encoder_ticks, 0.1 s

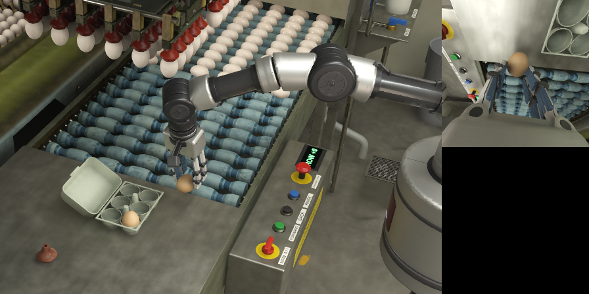R joints -19 72 41 -14 75 122, 644 150 87, -4 -27 -96, 99 -15 0, 43. Torso joints 236. Camera 161 1491 1177, 24 -78 -58, -94 -34 8
1828,2869,2512,1884,2904,3441,43,236

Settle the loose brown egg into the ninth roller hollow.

1836,2842,2556,1879,2882,3422,42,236
